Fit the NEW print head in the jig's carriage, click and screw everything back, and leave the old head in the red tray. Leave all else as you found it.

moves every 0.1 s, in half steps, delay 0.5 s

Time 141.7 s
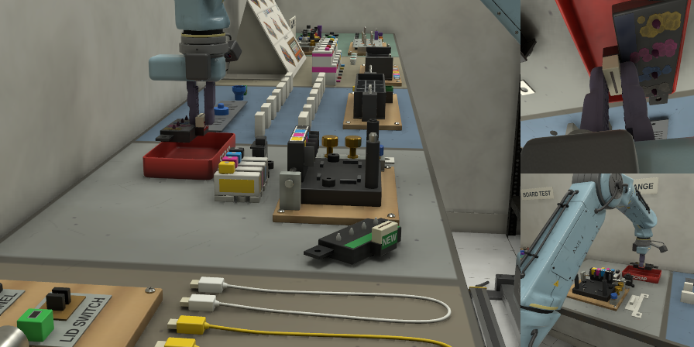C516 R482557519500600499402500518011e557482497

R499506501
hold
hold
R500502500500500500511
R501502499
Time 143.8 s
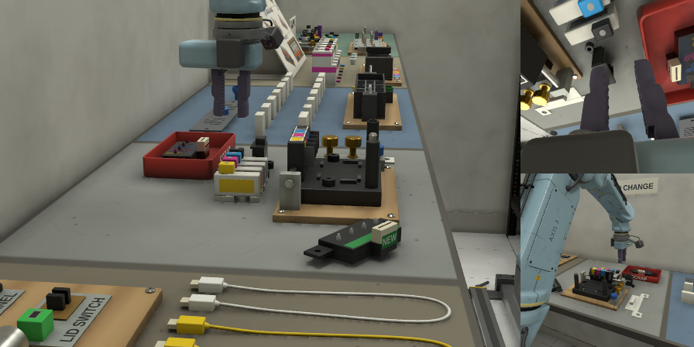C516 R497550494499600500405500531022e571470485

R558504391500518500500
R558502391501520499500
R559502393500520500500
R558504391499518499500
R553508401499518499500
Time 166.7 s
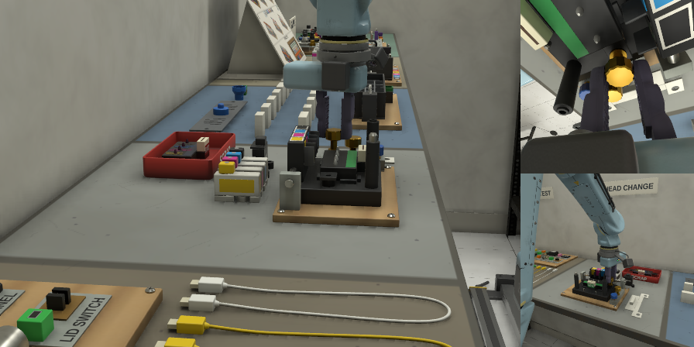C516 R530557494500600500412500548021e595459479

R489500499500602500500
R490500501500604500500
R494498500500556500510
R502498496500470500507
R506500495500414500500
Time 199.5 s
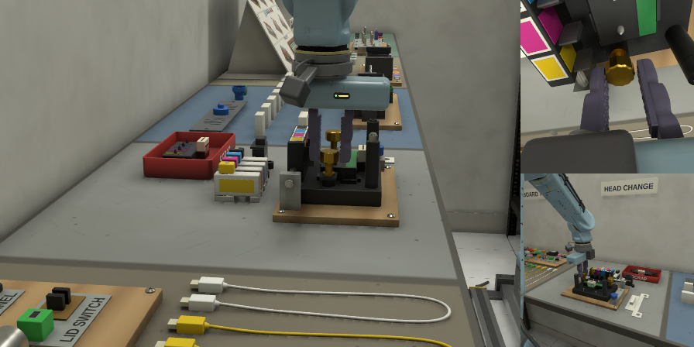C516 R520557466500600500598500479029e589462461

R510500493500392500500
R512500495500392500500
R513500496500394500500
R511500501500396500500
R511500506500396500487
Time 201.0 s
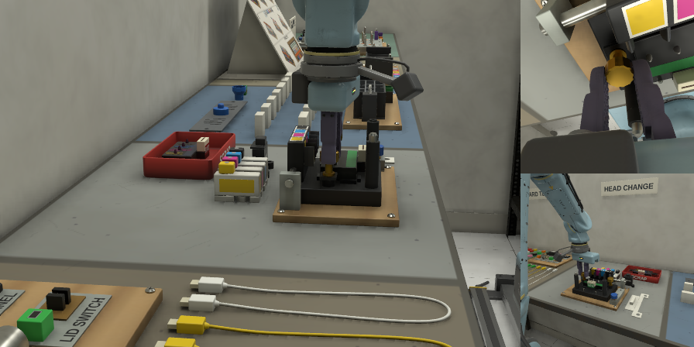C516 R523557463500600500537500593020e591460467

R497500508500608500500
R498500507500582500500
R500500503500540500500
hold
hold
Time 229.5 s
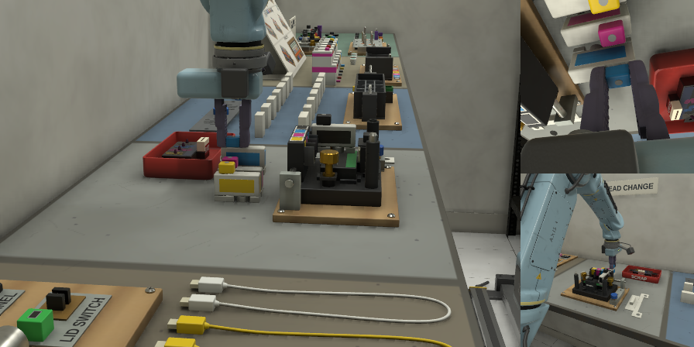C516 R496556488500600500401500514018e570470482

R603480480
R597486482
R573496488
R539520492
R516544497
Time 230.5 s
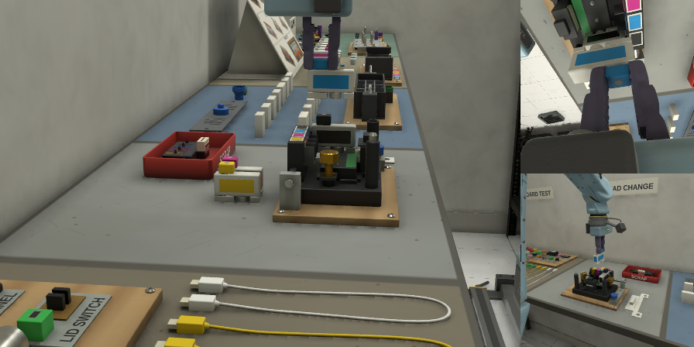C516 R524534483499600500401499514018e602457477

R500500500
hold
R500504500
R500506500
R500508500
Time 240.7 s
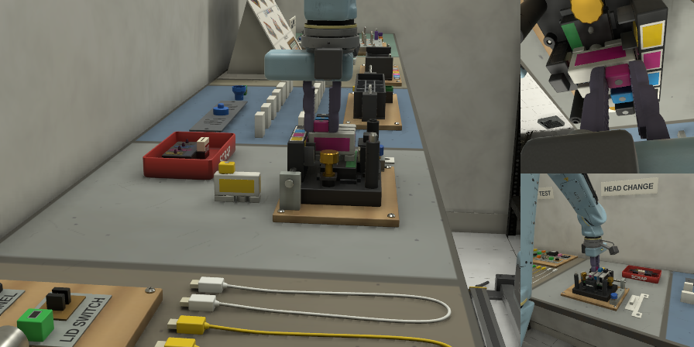C516 R524551478500600500401500514018e594459477

R500510500500500500511
hold
R500508500
hold
R500508500
R503504500
R504496499
R504474499
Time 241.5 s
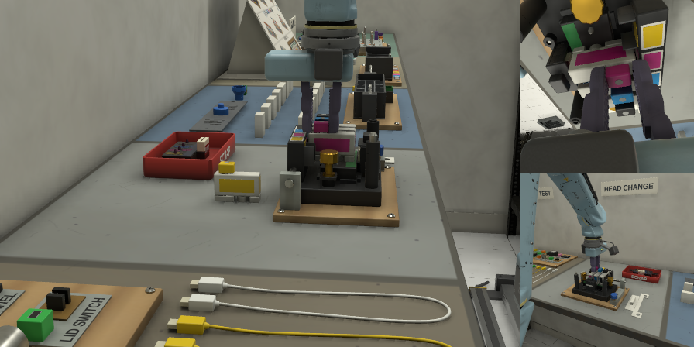C516 R524551478500600500401500514025e594459477

R500454500
R490456501
R477474499
R449508495
R422538495
R405556494e397536502
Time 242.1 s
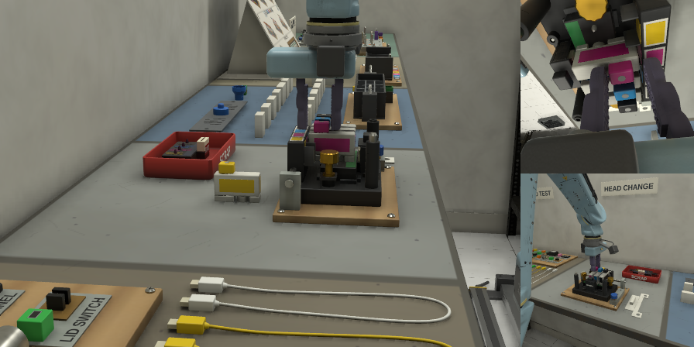C516 R524549477500600500401500514029e596459477

R403558494e394544499
R417550494
R438538497
R468520497
hold
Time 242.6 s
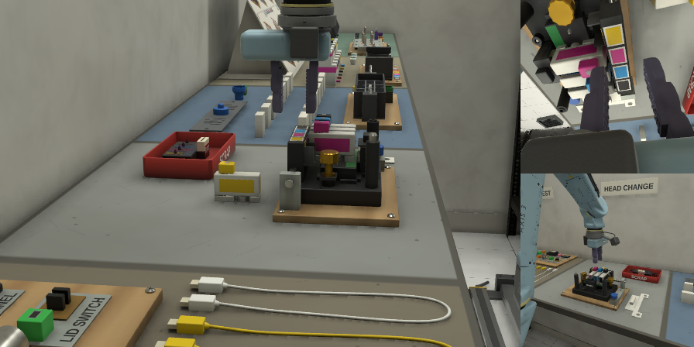C516 R514546477500600500401500514029e588461477

hold
hold
R499500501
R499510501
R499530501
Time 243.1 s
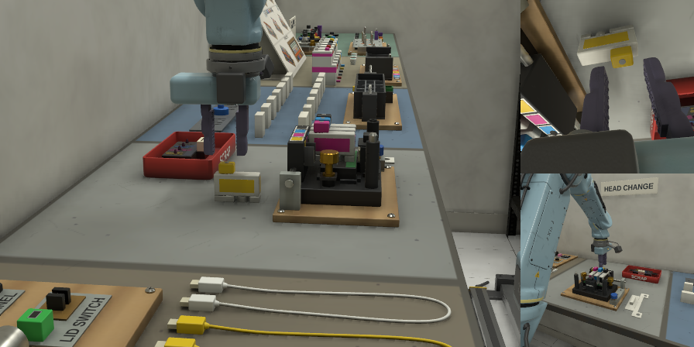C516 R495558475500600500401500514029e568470477

R499534501
R497522500
R497508500
hold
hold
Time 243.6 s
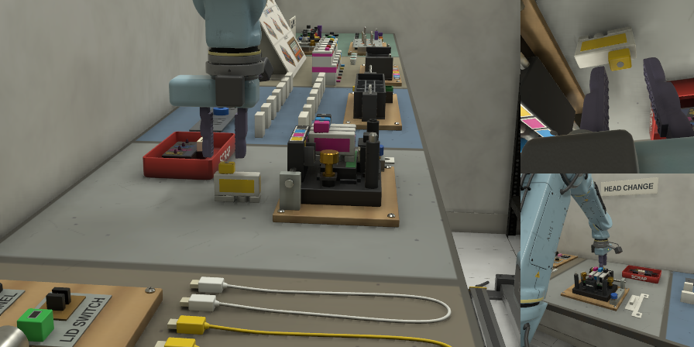C516 R495559475500600500401500514029e568471477

R500500500500500500471
hold
R499500499
hold
hold
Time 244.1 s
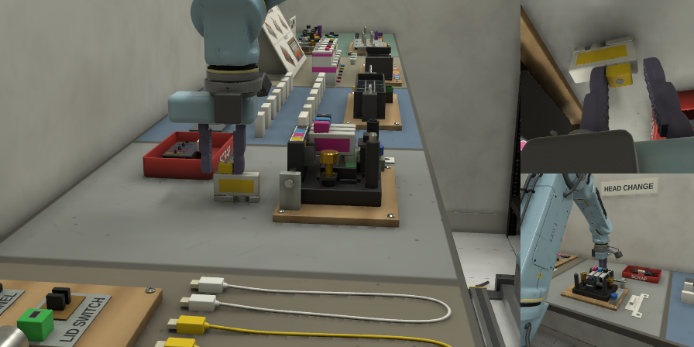C516 R494564475500600500401500514029e566472478

hold
hold
hold
R500484500
R500464500
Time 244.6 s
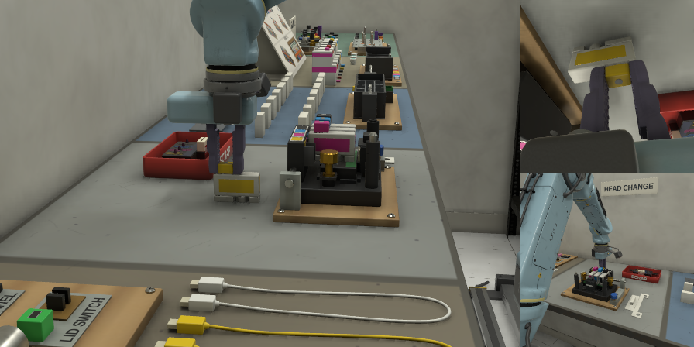C516 R494564475500600500401500514018e565472478

R501436501
R501414501
R508406500
R521414497
R548438494
R575464491
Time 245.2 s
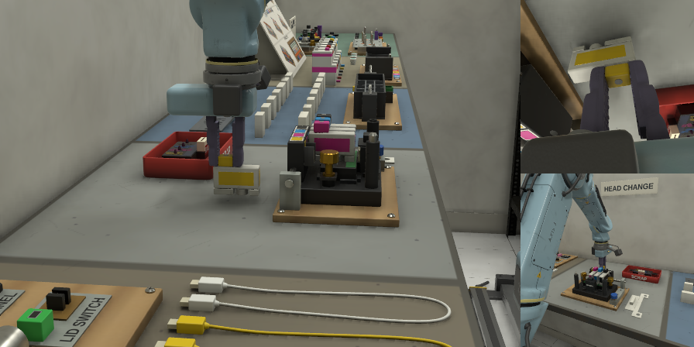C516 R494560475500600500401500514018e567471478

R597488488
R603502488
R583510490
R554516494
R524530497
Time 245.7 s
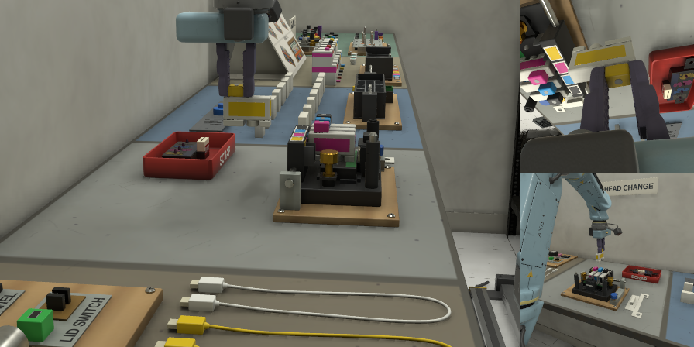C516 R500538475500600500401500514018e578465477

R507540499
R500530500
hold
hold
hold
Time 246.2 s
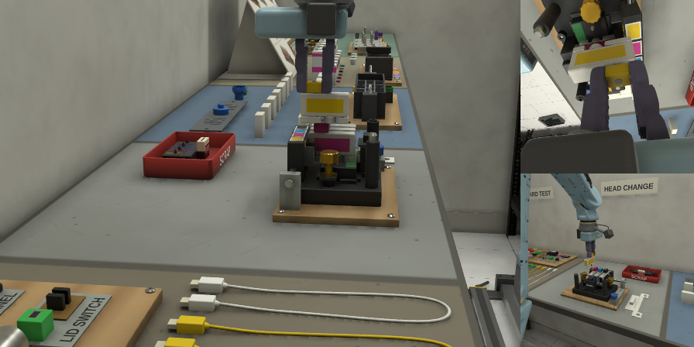C516 R522539472500600500401500514018e598458475

hold
R500502500
R500506500
R500510500
R500510500
R500510500
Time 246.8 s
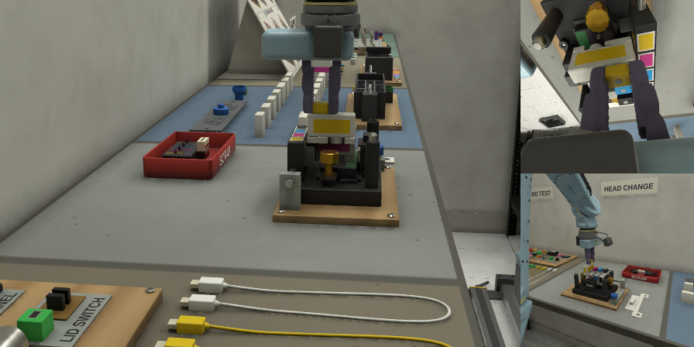C516 R523544472500600500401500514018e597458475

R500510500
R500510500
R499510499
R499512499
R500512500
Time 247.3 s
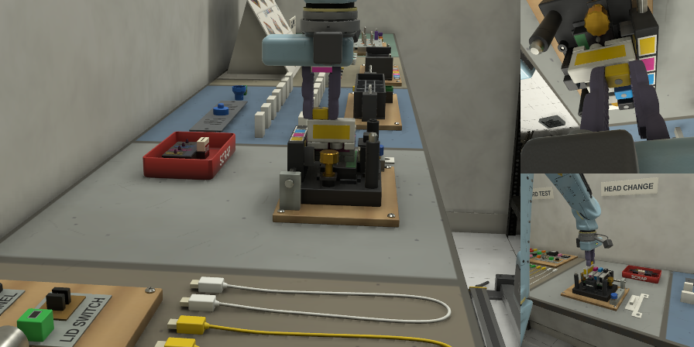C516 R523546472500600500401500514018e596458475

R500510500
R500510500
R500510500
R500510500
R500512500
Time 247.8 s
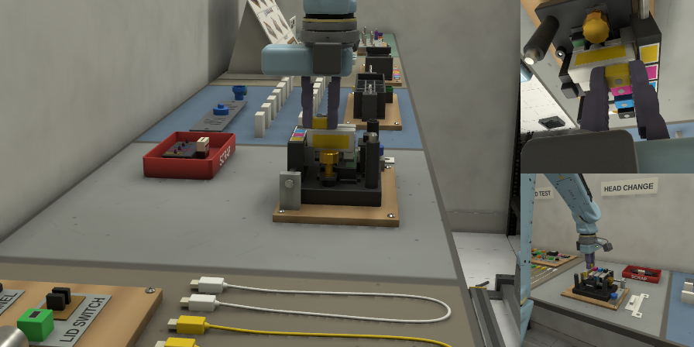C516 R523549472500600500401500514018e595459475

R500516500
R500520500
R500524500
hold
hold
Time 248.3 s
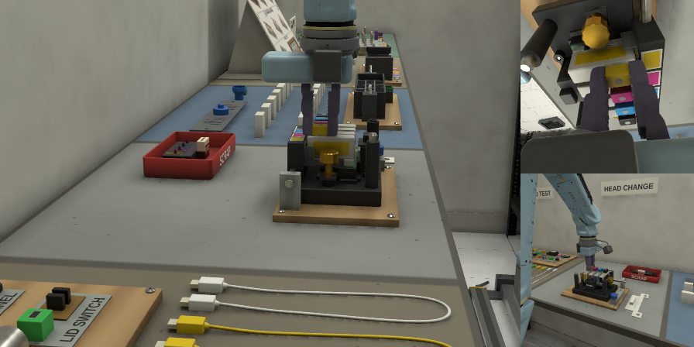C516 R523551472500600500401500514018e594459475

R500516500
R500510500500500500511
R500508500
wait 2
R500508500
R503504500
R504496499
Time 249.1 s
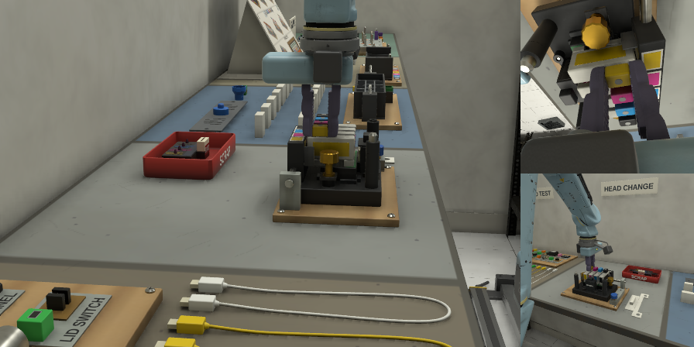C516 R523551472500600500401500514019e594459475

R504474499
R501454501
R505454512
R510466526
R519490553
R529516579499500499521
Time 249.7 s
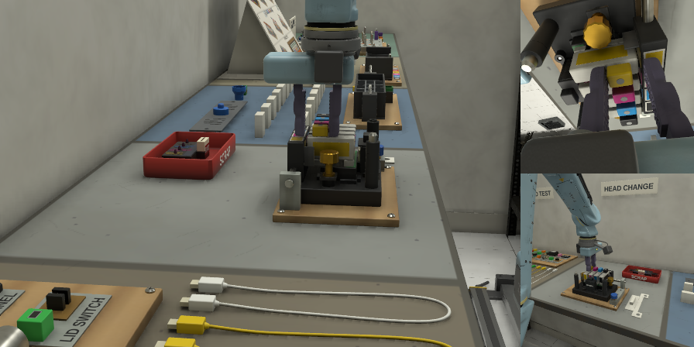C516 R524551472500600500401500514029e594459475

R536528597
R540530604
R541532605
R540536604
R535552590
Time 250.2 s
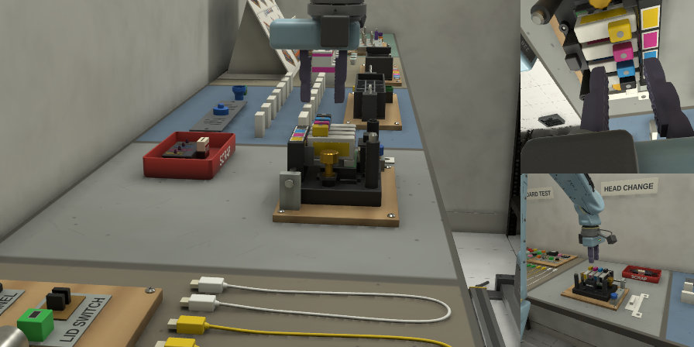C516 R526542478500600500401500514029e601457476

R524566565
R514568539
R506558516
R503534503
hold
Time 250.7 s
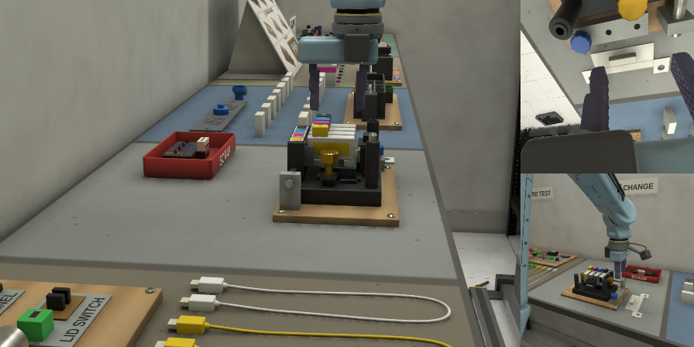C516 R536551506500600499401500514050e601458482

R500500500501500501500
hold
hold
R499518499
R497536500
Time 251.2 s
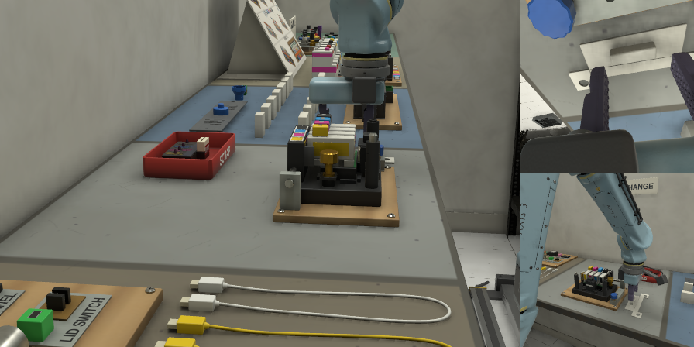C516 R540566516500600499401501514050e593460487

R496532501
R496514501
hold
hold
R500500500500500500460
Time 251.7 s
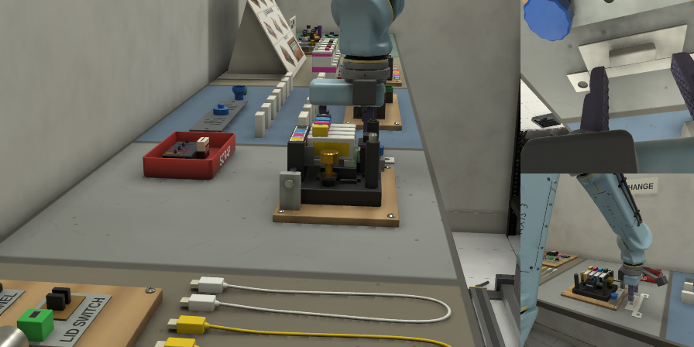C516 R540567516500600500401500514050e592461488

R500500500500500500460
R500500500500500500460
R500500500500500500490
R499500501500500500490
R499500501500500500490
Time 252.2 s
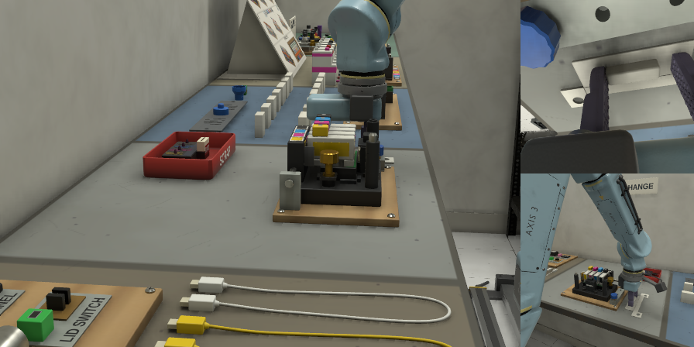C516 R539572516500600500401500514050e589462489

R500500500
hold
hold
hold
hold
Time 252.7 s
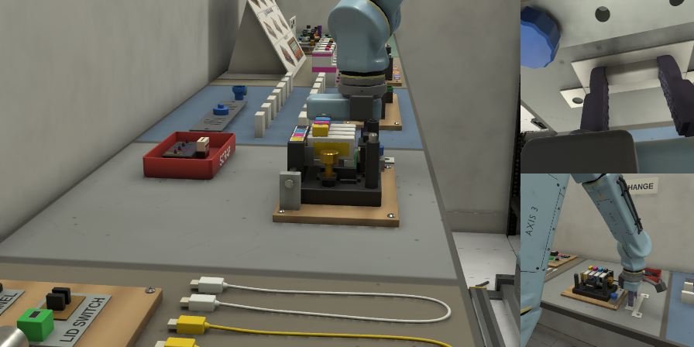C516 R539572516500600500401500514039e589462489

R500482500
R500460500
R500430500
R500408497500502500500
R498400489500514500500
R493412474500528500500
R488440454499550499500
R483464437499568499500
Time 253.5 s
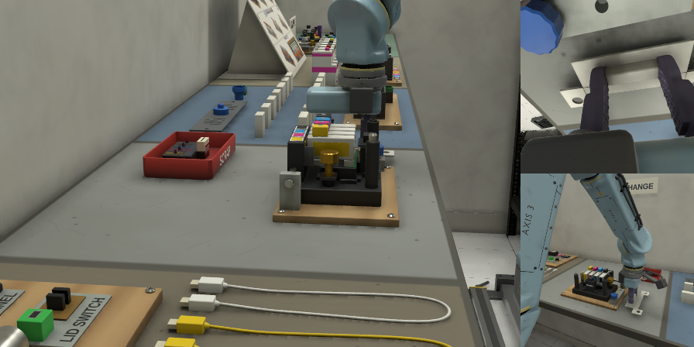C516 R539567516500600500401500514039e592461488

R481480431500576500500
R481488428500578500500
R482492430499576499500
R482494433499574499500
R484492431500576500500
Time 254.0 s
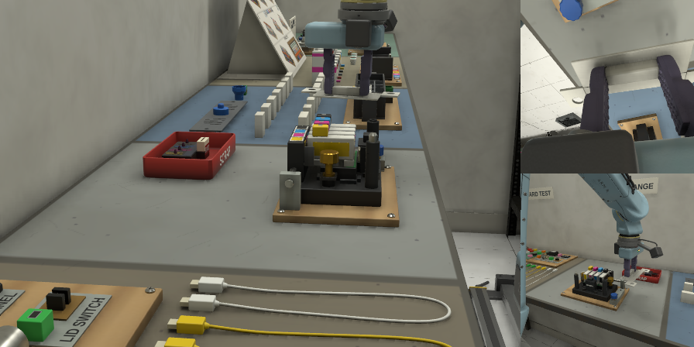C516 R537545510500600500406500535039e604457481

R482492430500578500500
R482498435500572500500
R483506440500566500500
R489522458500546500500
R495540480497522500500
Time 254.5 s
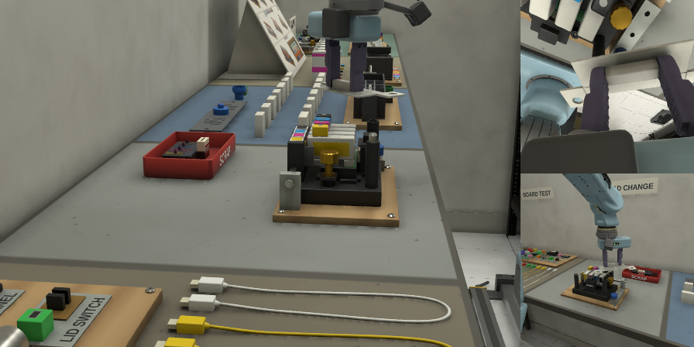C516 R533541491500600500452500588039e606457477

R497534497
R500514500500502500500
R501502501
hold
hold
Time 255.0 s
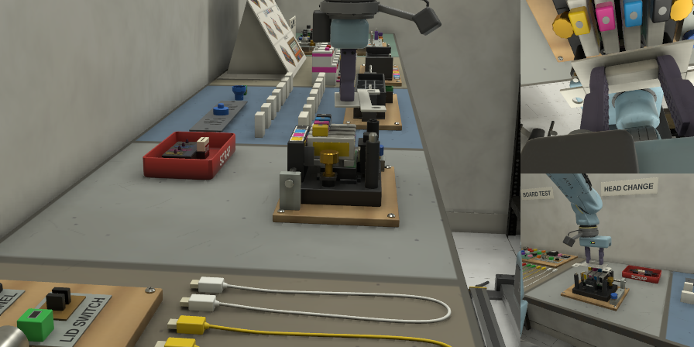C516 R529542475500600501511499599039e603457475

hold
hold
R500504500
R500506500
R500508500
